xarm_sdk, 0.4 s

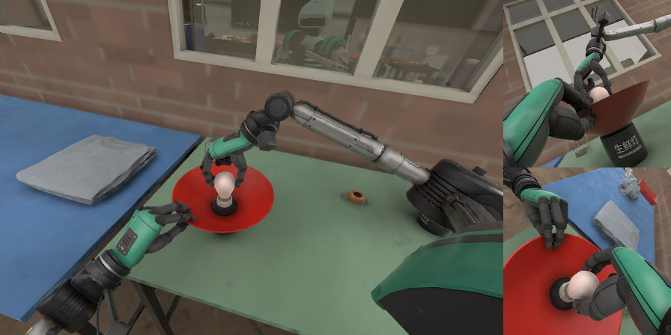R 492 -212 162, -1 -1 -100, 60 80 -1, 44, tips 15 17 124, 25 75 125, 6 76 125, -10 40 61, -21 40 55. L 459 -107 116, 28 -88 -38, -21 33 -92, 0, tips 15 -43 123, 24 -51 125, 6 -54 124, -10 -43 56, -22 -42 51. Base. Head -32 28. Camera 154 -48 487, 66 -46 -60, -52 -85 9
right.set_servo_cartesian([492.1, -211.8, 162.2, -179.3, -0.2, 143.0])
right.set_gripper_position(385)
right.move_thumb(15.2, 17.3, 124.4)
right.move_index(24.5, 75.1, 125.3)
right.move_middle(5.8, 76.4, 125.5)
right.move_ring(-9.6, 39.7, 61.1)
right.move_little(-20.7, 39.8, 55.1)
left.set_servo_cartesian([458.7, -106.8, 115.9, -112.4, -5.0, -160.0])
left.set_gripper_position(0)
left.move_thumb(15.0, -42.6, 123.1)
left.move_index(24.1, -51.4, 125.3)
left.move_middle(6.3, -54.4, 124.4)
left.move_ring(-10.2, -42.7, 55.7)
left.move_little(-21.9, -41.7, 51.0)
base.move(0.0, 0.0, 0.0)
head.move(-31.7, 28.3)

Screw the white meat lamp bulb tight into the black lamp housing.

right.set_servo_cartesian([491.4, -212.6, 160.8, -179.3, 0.4, 92.5])
right.set_gripper_position(258)
right.move_thumb(17.2, 47.9, 115.7)
right.move_index(22.2, 57.4, 121.3)
right.move_middle(5.2, 56.6, 119.5)
right.move_ring(-9.5, 40.7, 57.5)
right.move_little(-20.8, 40.1, 51.9)
left.set_servo_cartesian([458.6, -106.1, 116.2, -112.1, -5.0, -159.9])
left.move_thumb(23.0, -78.5, 101.2)
left.move_index(15.9, -25.4, 110.2)
left.move_middle(4.3, -33.3, 110.1)
left.move_ring(-10.4, -42.9, 55.4)
left.move_little(-21.5, -41.7, 51.0)
base.move(0.0, -0.1, 0.0)
head.move(-31.6, 28.3)
